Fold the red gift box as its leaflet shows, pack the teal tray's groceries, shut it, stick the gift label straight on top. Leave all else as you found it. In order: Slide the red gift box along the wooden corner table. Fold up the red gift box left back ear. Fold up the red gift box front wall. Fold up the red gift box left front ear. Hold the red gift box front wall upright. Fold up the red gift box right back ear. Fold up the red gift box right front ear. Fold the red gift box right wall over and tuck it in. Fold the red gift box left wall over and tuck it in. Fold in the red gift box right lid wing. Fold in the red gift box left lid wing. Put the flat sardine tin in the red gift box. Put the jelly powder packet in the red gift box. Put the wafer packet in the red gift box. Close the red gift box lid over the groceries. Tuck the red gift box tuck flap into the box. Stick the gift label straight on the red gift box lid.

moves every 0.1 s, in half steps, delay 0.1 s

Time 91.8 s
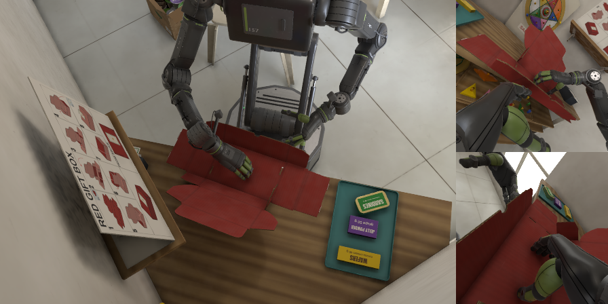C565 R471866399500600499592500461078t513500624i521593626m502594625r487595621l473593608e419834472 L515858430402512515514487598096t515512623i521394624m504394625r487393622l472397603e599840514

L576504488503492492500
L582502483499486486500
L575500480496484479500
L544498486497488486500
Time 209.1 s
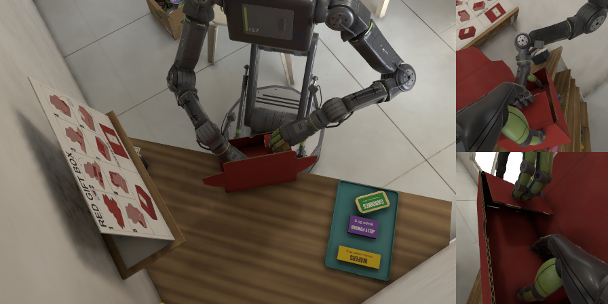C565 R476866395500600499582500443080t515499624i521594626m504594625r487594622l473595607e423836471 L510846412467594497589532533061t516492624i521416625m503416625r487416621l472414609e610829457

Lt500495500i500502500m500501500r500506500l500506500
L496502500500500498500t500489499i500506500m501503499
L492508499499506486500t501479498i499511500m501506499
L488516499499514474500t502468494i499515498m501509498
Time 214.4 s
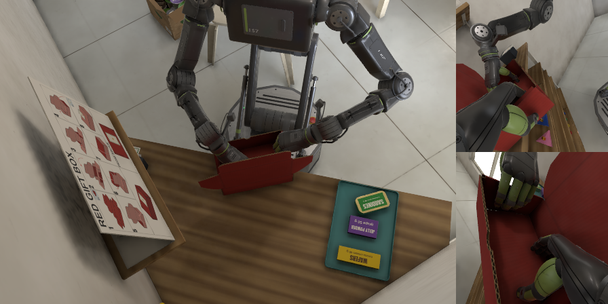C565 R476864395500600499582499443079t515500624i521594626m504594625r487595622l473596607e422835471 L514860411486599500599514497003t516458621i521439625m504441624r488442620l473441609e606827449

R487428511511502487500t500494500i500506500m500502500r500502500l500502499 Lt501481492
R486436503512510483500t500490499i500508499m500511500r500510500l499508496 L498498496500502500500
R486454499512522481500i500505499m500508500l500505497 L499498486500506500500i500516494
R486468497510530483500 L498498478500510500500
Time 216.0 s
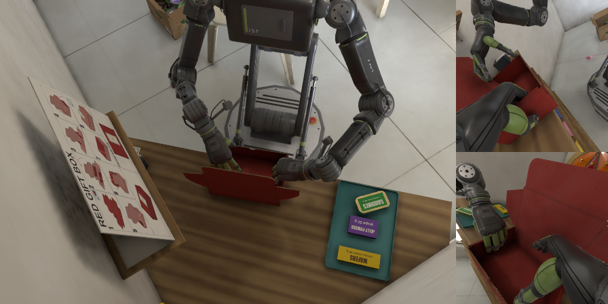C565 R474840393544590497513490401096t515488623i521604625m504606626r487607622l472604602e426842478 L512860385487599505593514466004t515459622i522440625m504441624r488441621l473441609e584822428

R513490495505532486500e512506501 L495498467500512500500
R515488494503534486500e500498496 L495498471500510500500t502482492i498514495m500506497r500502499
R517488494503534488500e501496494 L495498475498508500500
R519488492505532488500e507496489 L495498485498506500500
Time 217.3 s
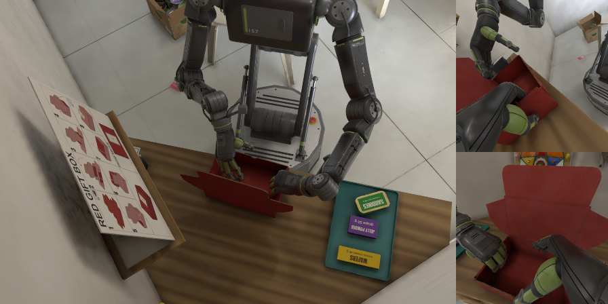C565 R480837388553582480467498405096t515488623i521604625m504606626r487607622l472604602e430842476 L511859376487599506589514456004t515459622i520440625m504441624r488442620l473441609e576818422

hold
Lt502481492i500515495m501508497l500501500
R498498502
hold
hold
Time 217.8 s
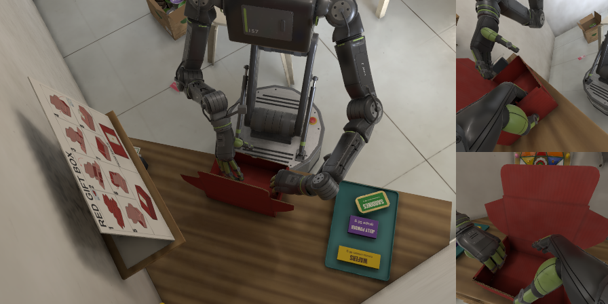C565 R480837389553582480467498405096t515488623i521604625m504606626r487607622l472604602e429842476 L511859376487599506589514456004t516460623i521440625m504442624r488442620l473442609e576819423

hold
hold
hold
hold
hold
hold
hold
hold
hold
hold
hold
hold
hold
hold
hold
Lt503481492m500508496
hold
hold
hold
hold
hold
hold
hold
hold
hold
hold
hold
hold
hold
hold
hold
Lm500509495
hold
hold
hold
hold
hold
hold
hold
hold
hold
hold
hold
hold
hold
hold
hold
hold
hold
hold
hold
hold
hold
hold
hold
hold
hold
hold
hold
hold
hold
hold
hold
hold
hold
Lt502482492m501510494
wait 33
R504492498503498486500e488492495 L498498502500498500500
R509486495509496471500e479486492 L498498500500496500500t502483494r501501500
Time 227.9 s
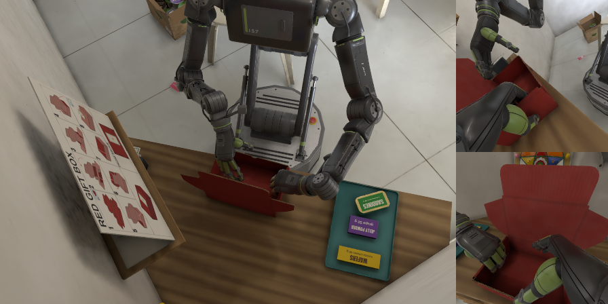C565 R481836388557580481468500405096t515488623i521604625m504606626r487607622l472604602e429841476 L511859376487599506589514457004t516460623i521441625m504442623r488442620l473442609e576819423

R507484489510494465500e487490493 L498498498500494500500t502484494i499513495m501509495
R505486486508494465500e498496496 L498498498500492500500i499512495
R507488487508494465500e494494495 L498498498500492500500t502484494m500508496
R508490485510494465500e489490493 L498498498500494500500i499511496
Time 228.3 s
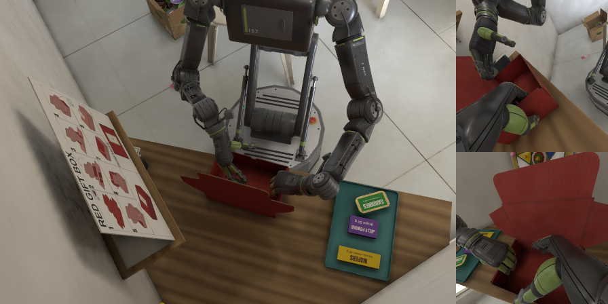C565 R484833386576564489474515405096t515488623i521604625m504606626r487607622l472604602e426839474 L511859375487599505591514461004t516461623i521441625m505442623r489442620l473442609e577819423

R506490483510496465500e495494491 L500498498500496500500t502485494i499510496
R508490483510496465500e507498493 L500498500500496500500
R510492483508494465500e505496492 L500502500
R514492481508494465500e497492490 L500506502
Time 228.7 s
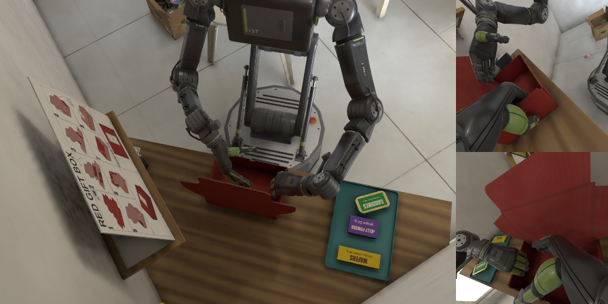C565 R486831382591541496484527405096t515488623i521604625m504606626r487607622l472604602e426838473 L511859375487599505592514463004t515460623i520441625m504442623r489442620l473442609e577819423

R516496480510496467500e497490486
R525498476510496467500e504488482
R543500470507496471500e513484473
R562504468506496477500e520480466
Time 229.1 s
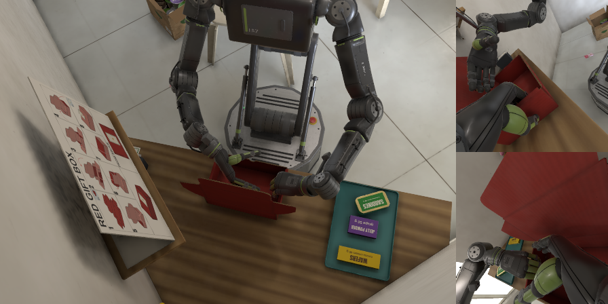C565 R493830376598518502495536407096t515488623i521604625m504606626r487607622l472604602e427836469 L510860375487599505592514463004t515460623i520441625m504442623r489442620l473442609e577819423

R574512470503498486500e530482463
R575518474e542488468
R550512485
hold
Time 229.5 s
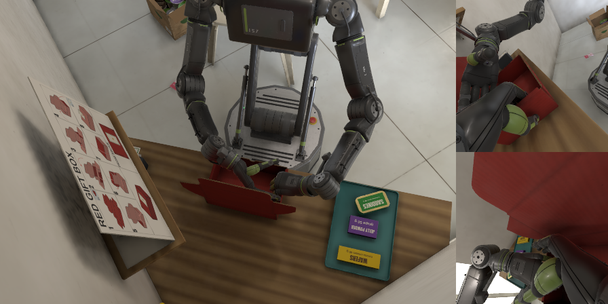C565 R507833370599512503498538407096t515488623i521604625m504606626r487607622l472604602e434833463 L511860375487599505592514463004t515460623i520441625m504442623r489442620l473442609e577819423

hold
hold
hold
hold
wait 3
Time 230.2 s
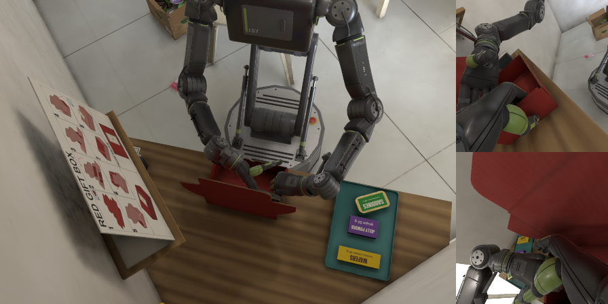C565 R507833370599512503498538407096t515488623i521604625m504606626r487607622l472604602e434833463 L511860375487599505592514463004t515460623i520441625m504442623r489442620l473442609e577819423

hold
hold
Lt503486495i500509497
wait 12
R498508498500504500500
R499516492500506500500
R501522494
R500522500
R498522502 L500506502
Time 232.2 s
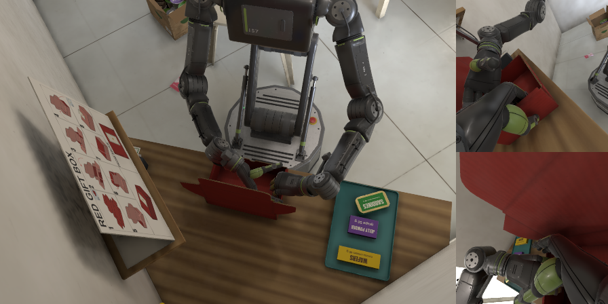C565 R507836369599512500496538408096t515488623i521604625m504606626r488606622l472604602e435834463 L511860375487599505592514463004t515460623i520441625m504442623r489442620l473442609e577819423

R498528502 L500508502
R500532502r497503499
R502536504r496506499
R502534504r494508498
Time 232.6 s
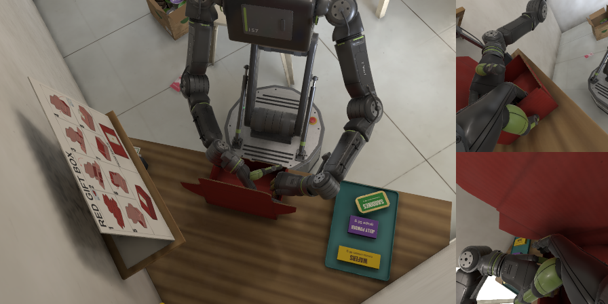C565 R507839369599512499495535407096t515488623i521604625m505607626r495600623l472604602e437835464 L511860375487599505592514463004t515460623i520441625m504442623r489442620l473442609e576819423

Rr491511498
Rr488513497
Rr487514497
Rr485515496
Rr484516496
Rr483518495
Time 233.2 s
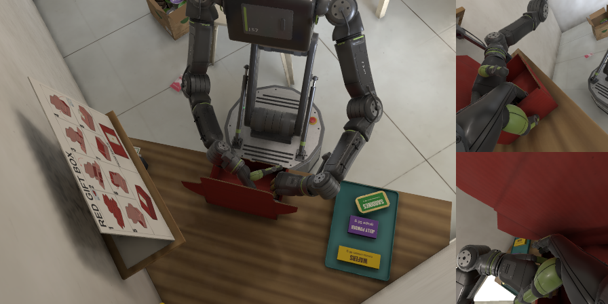C565 R507840369599511499495534406096t515488623i521604625m505609625r496600623l472604602e437835464 L511860375487599505592514463004t515461623i520441625m504442623r489442620l473442609e576819423

Rr482518495
Rr481519494
Rr480520493 L498508502
Rr479520492
Rr478521492
Rr477521491
Rr476521491
Rr475521490
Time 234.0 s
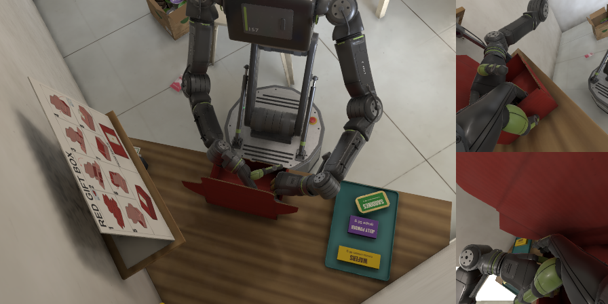C565 R507839369599511499496533406096t515488623i521604625m505609625r494603622l472604602e437835464 L511860375487599504592514464004t515461623i520441625m504442623r489442620l473442609e576819423

Rr474521490
Rr473522490
Rr473522489 Lt504485494m501507496r499501499
R496526500r473523489 Lt505477490i500513496m501509495r499502499
R496510502 Lt507467482i500519492m501512493r500503499
R496494502 Lt506466482i500520492
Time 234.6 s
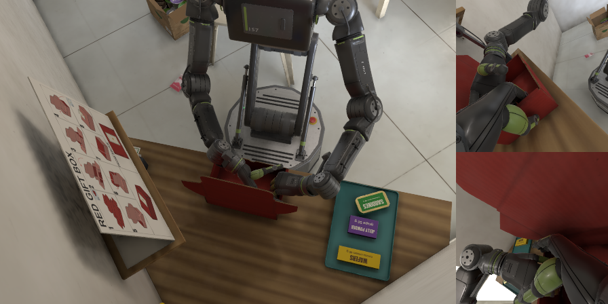C565 R507838369599511499496533406096t515488623i521604625m504608625r491607621l472604602e437835464 L511860375487599504592514464003t516460623i520441625m504442623r488443620l473442609e576819423

R496484502r475518489 Li499521491m501513493r500504499l500501500
R494480501r480513490l499502499 Lt505472486i497518492m501512493r500503499
R487478505r482509492l500502499 L500506504500500500500t503480491i496516494m501510495
R475480509r488506495 Lt501488496i498509497m500506497r500501499
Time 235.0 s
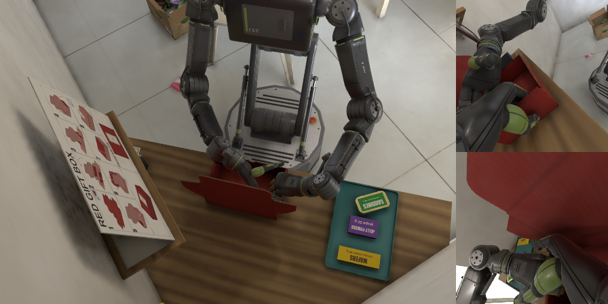C565 R508832369599512501496536407096t515488623i521604625m504607626r474620615l471604602e435833463 L510860374487599505592514463003t517459623i522441625m504442623r488443620l473442610e576819423

R458482518r494501499 L500506504t501498500i502502500m500501500r500501500l501500500
R441480524t500505502i500499500m500499500r516485508l501496502 Lt500502500i502498500m500498500r500498500l500498500
R429482527t500510503i500497501m500498500r521480509 Lt500503500i502496500m500496500r500496500l500495500
R424484530t500507501i500496500m500495500r518481507l501497502 L500502504t500500499i501499500m500499500r500498500l500498500
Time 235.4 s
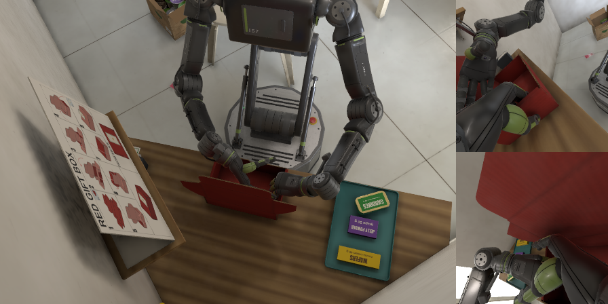C565 R498829373599512500495538408096t515490624i521601626m504606626r475617617l471602603e426834467 L510860374487599505592514463007t517462624i523439626m504441623r488442620l473442610e577819423

R424488536498500502500r508489503l501499501 Lt500501500i502498500m500498500r500497500l500497500
R425492542495500506500t500501499i500495499m500490500r503492501l501494503 Lt499512501i500491500m500489501r500490501l500491500
R427498547493500507500t500503500m500496500r501494500l500498501 L500496504t499515501i498491500r500489501
R427504549491500507500t500503500i500500498m500496500r500495500l500497501e446500553 L500486504t499512501m500493502l500491500
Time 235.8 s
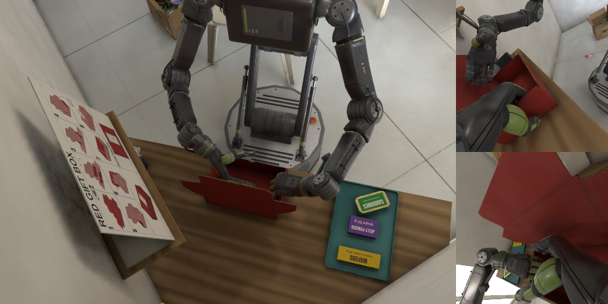C565 R481827381599515499494536407085t515496624i521595627m504598626r487600622l472598605e415835476 L510861374487599505592514463020t516468624i525433626m504433624r488434621l473434610e577819423

R427506549491502507500t500501500r500496500l500498501 L500460502t499506500i497498500m500498501l500494500
R425504546491502507500t500509501i500498501m500496500 L500434502498500496500t499506500i498495500m500496501r500495500l500492500
R422502538493502507500t500501500i500499500m500498500 L495418506495496487500r500495500
R420502530493502505500t500506501i500496501 L491422509494492483500t500508500i500493500m500493500r500493500l500492500
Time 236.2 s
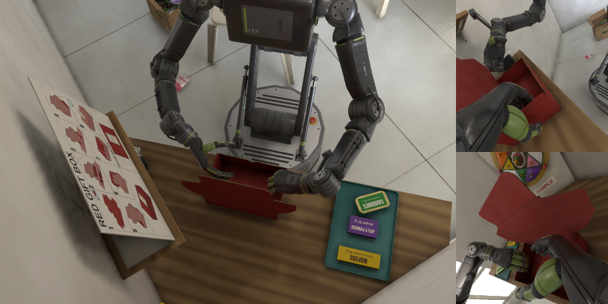C565 R465829390598521496490530405078t515502625i521594626m504595626r488595621l472596607e404834489 L510851375489599504592511464037t515479624i521427626m504427625r488427621l473425610e578815421

R419504524493502505500t500496499i500501499 L487440511496486483500t500506500i500495500m500494500r500494500
R416506517493502505500 L483462508497480488500t500507500i500493500m500493500r500493500l500493500
R416504513493502505500m500499500 L477480504499472494500t500506500i500494500m500494500r500494500l500494499
R419506510 L474492501500464498500t500507500i500493500m500493500r500493500l500494499
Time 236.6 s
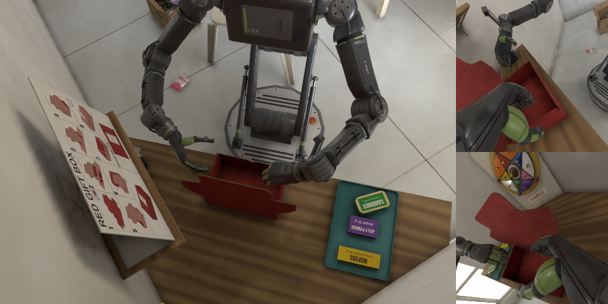C565 R446830395597524493487524404079t515500624i521594625m504595626r488595621l472596607e399832496 L507840376500600500597500475052t515487624i521419626m504419625r488419621l473416610e579812420

R421504504496502504500 L472496503500462500500t500507500i500494500m500494500r500494500l500494499
R430504497496502504500 L470498503498462502500t500508500i500493500m500493500r500493500l500495499
R449502489 L470498501498462502500t500507500i500494499m500493500r500494500l500495499
R468500477498500502500 L468496501500462502500t500507500i500494499m500493500r500493500l500496499
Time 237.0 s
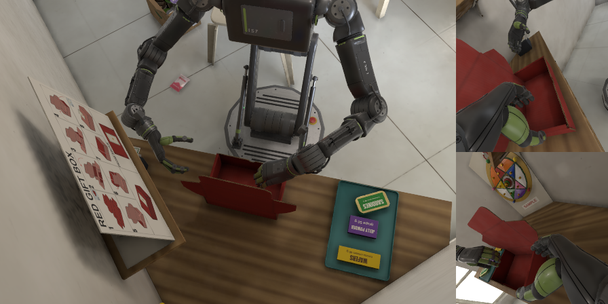C565 R430832395596527492486521403080t515499624i521595625m504594626r488595621l472596607e396829496 L501839376500600500600500504069t515495624i521411626m504411625r487411622l473409608e578815421

R482498462 L466498500500460500500l500496499
R488498446 L462500500500462500500
R487496432 L454504499500466502500
R491496437 L452510497500472502500e468504495
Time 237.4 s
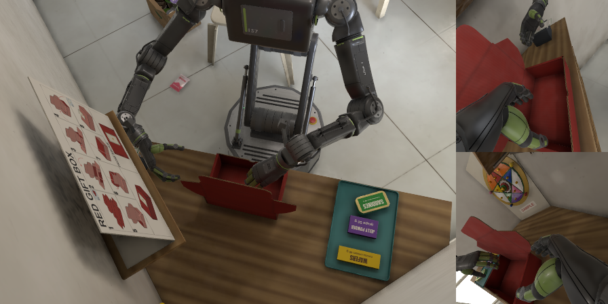C565 R425832385596527492486521403080t515499624i521595625m504594626r488595621l472596607e399826483 L492839376500600500595500532080t515501624i521406625m504406625r487405622l473405607e574817421

R496496465 L462520498500480500500
L476532499500488500500
L492552503
L500568504
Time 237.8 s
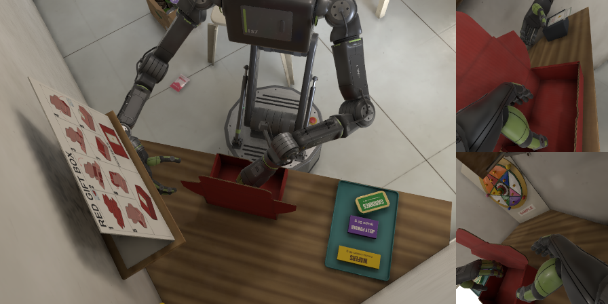C565 R424832378596527492486521403080t515499624i521595625m504594626r488595621l472596607e401824479 L485846375500600501590500544080t515501624i521406625m504406625r487405622l473404607e570819422

L504578502
R504498500 L504572500
L504552500
L502534502
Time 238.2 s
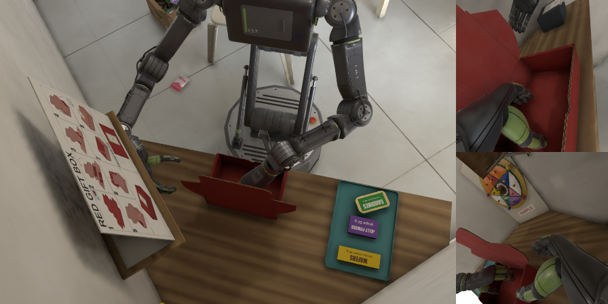C565 R424832378596527492486521403080t515499624i521595625m504594626r488595621l472596607e401824479 L485861375500600500590500544080t515501624i521406625m504406625r487405622l473404607e570825426

L502526502498500500500
L502520502
L504518504
hold
